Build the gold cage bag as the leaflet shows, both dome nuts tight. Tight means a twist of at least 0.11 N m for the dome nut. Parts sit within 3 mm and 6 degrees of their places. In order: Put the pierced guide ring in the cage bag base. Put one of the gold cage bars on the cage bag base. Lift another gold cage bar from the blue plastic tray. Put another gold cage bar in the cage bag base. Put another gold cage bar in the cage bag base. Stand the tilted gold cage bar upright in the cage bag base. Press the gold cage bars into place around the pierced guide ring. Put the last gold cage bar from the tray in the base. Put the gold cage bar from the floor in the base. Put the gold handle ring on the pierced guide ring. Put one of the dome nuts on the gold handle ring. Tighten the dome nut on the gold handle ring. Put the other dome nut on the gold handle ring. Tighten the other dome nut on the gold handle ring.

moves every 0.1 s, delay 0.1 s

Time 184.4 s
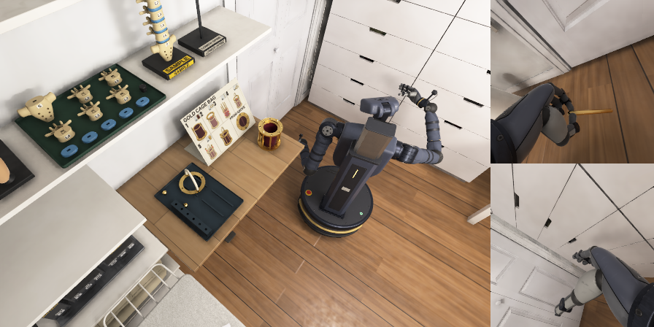C555 R760805622409504542542508590096t515488623i521606624m504606625r487607622l472604602e798849513 L583957596500600500598500480000t518464606i519443608m507456564r490458557l478459552e609889512

R500478499e500479500 L500478500e500479500
R500480500e500480500 L500479500e500479500
R500479500e500479500 L500479500e500479500
R500480500e500479500 L500480500e500479500
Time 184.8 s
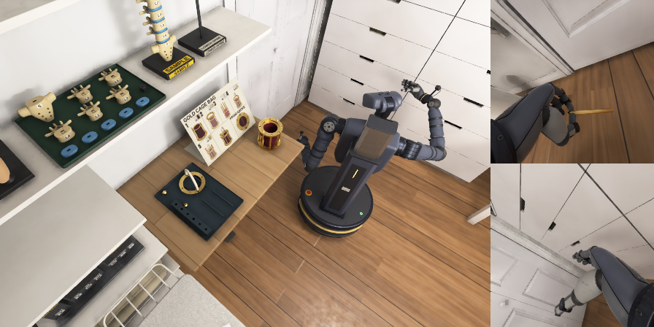C555 R760796622409504542542509590096t515488623i521606624m504606625r487607622l472604602e798840513 L583948595500600500598500480000t518464606i519443608m507456564r490458557l478459552e609879512

R500480500e500479499 L500480500e500479500
R500479500e500479500 L500479500e500479500
R500479500e500479500 L500479500e500479500
R499478500e500479500 L500478500e500479500
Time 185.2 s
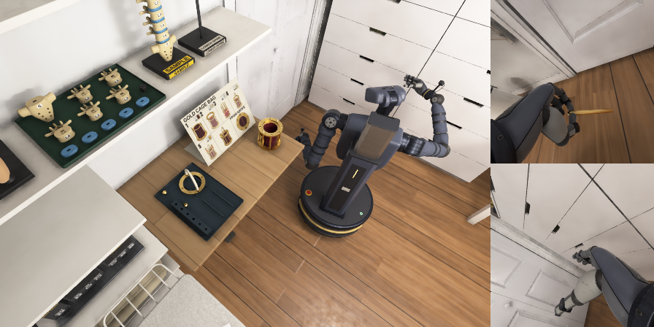C555 R760787622409504542542509590096t515488623i521606624m504606625r487607622l472604602e798831513 L583939596500600500598500480000t518464606i519443608m507456564r490458557l478459552e609870512

R499479500e500479500 L500479500e500479500
R500478500e500479500 L500479500e500479500
R500480500e500480500 L500480500e500479500
R500480500e500480500 L500479500e500479500
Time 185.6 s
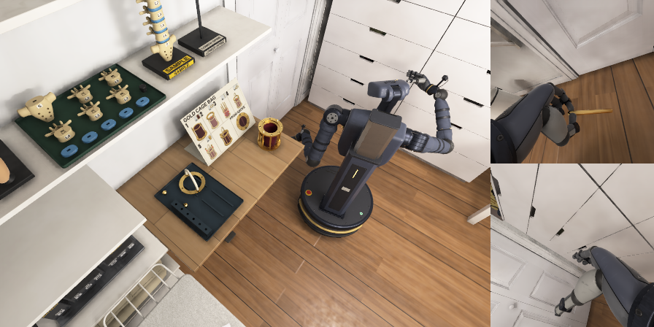C555 R759778622409504542542508590096t515488623i521606624m504606625r487607622l472604602e798822513 L583930595500600500598500480000t518464606i519443608m507456564r490458557l478459552e609861512

R500479500e500479500 L500479500e500479500
R500479500e500479500 L500479500e500479500
R500480500e500480499 L500480500e500479500
R500480500e500480500 L500479500e500479500
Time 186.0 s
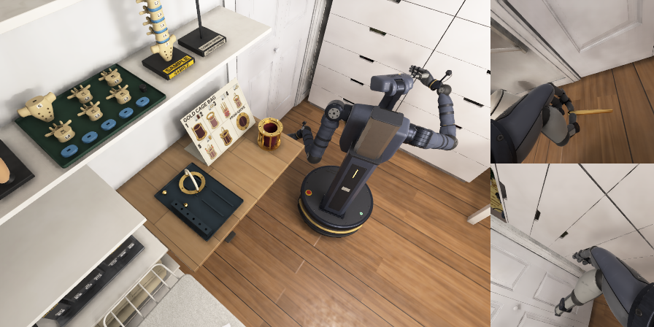C555 R759769622409504542542508590096t515488623i521606624m504606625r487607622l472604602e798813513 L583921595500600500598500480000t518464606i519443608m507456564r490458557l478459552e609852512

R500479499e500479500 L500479500e500479500
R500478499e500479500 L500479500e500479500
R500478500e500479500 L500479500e500479500
R500479500e500479500 L500479500e500479500
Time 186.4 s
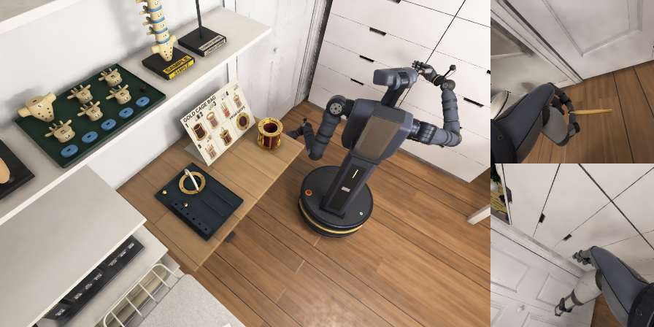C555 R759760621409504542542509590096t515488623i521606624m504606625r487607622l472604602e798804512 L583913596500600500598500480000t518464606i519443608m507456564r490458557l478459552e609844512

R500482500e500480499 L500481500e500479500
R500485500e499482498 L500485500e501480501
R500489500e499487499 L500489500e501485501
R500493500e499493499 L500493500e500491500
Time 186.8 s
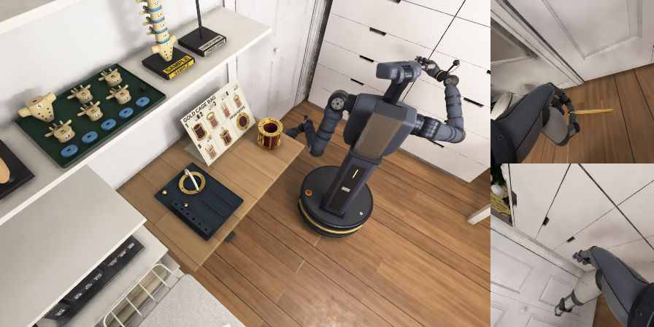C555 R760753621409504542542509590096t515488623i521606624m504606625r487607622l472604602e798796512 L583905596500600500598500480000t518464606i519443608m507456564r490458557l478459552e609835512

hold
L500499500
hold
hold
